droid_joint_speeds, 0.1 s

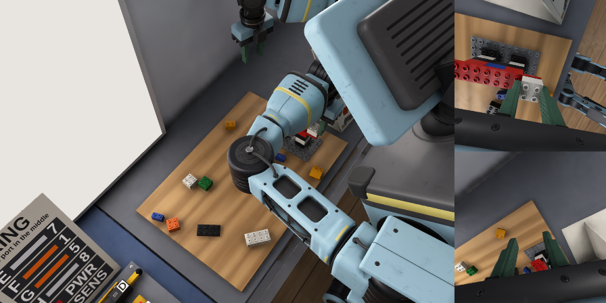R joints 124 19 -82 55 87 -98 55, 662 -180 936, 0 0 -100, -33 -94 0, 41. L joints 116 -6 -89 90 -95 92 4, 400 -117 845, -1 0 -100, -100 2 1, 31. Torso joints 347. Base. Camera 153 535 1741, 37 -41 -83, -79 -61 -6

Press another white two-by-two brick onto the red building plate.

[0.00, 0.00, 0.00, -0.01, 0.00, 0.00, -0.01, 0.63, -0.05, 0.00, -0.05, -0.02, -0.05, -0.04, -0.01, 1.00, 0.000, 0.000, 0.000, 0.00]
